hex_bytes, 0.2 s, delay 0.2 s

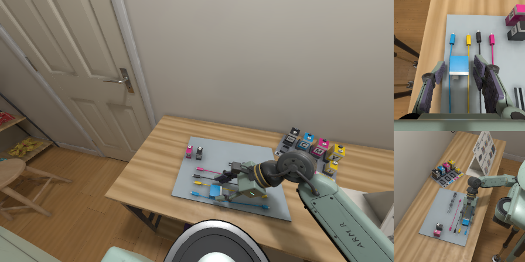R 85 462 201, -61 78 12, 18 -1 98, 56. Base. Head 19 43. Camera 522, 0 68 73, 100 0 0

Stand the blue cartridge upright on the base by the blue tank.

7E8800823800800800889800800800800800
